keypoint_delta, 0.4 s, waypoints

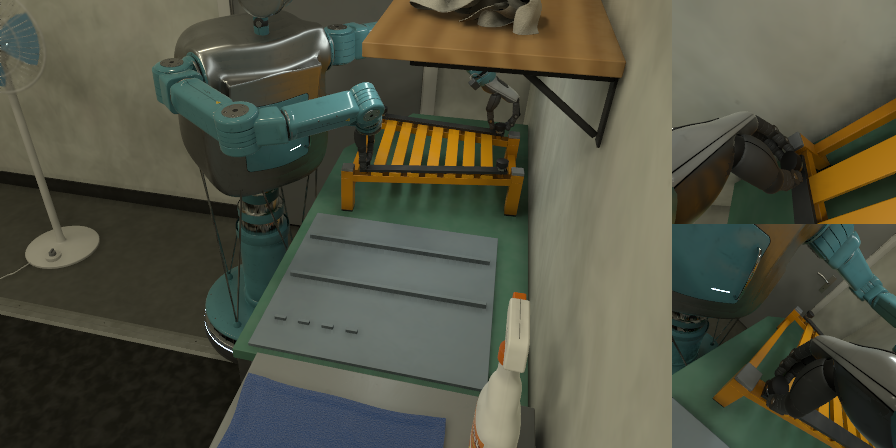R 67 704 1309, 0 100 0, 20 0 98, 25, tips 15 27 125, 24 67 125, 6 67 125. L 453 703 1507, 0 100 0, -100 0 0, 24, tips 15 -26 125, 24 -67 126, 6 -64 126. Base. Camera 852, 0 57 82, 100 1 0

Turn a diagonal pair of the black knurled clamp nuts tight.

R500499501490501530511501469t504528489i498486496m499486494 L499501500527499517475499482t502468488i498517494m499512494 B500500500
